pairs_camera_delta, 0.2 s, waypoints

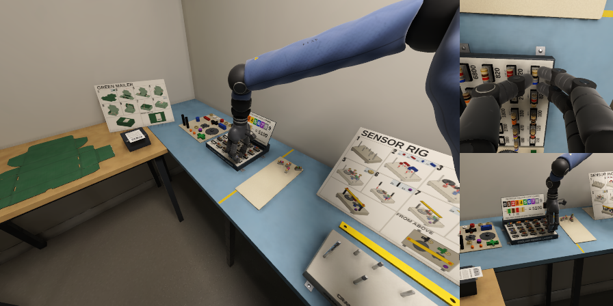R 40 13 751, -1 79 62, -77 39 -51, 5, tips 0 -17 176, 15 11 177, -15 11 178. Camera 541, 0 -78 -62

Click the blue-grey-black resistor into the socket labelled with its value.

position x=+3 y=-12 z=-9 rotation rx=+0.0 ry=+0.0 rz=+0.0 grip=+7 thumb thumb_x=+0 thumb_y=-4 thumb_z=+0 index index_x=+0 index_y=+4 index_z=+0 middle middle_x=+0 middle_y=+4 middle_z=+0
